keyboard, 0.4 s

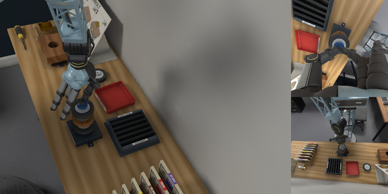R -159 918 813, 1 100 0, -71 0 -70, 6, tips 0 -15 173, 30 107 171, 0 15 176, -30 107 171. Camera 1944, 7 74 67, 100 -9 0

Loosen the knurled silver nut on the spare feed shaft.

> e2 z18 thumb 0 -27 8 index 0 16 -12 middle 0 34 12 ring 0 16 -12
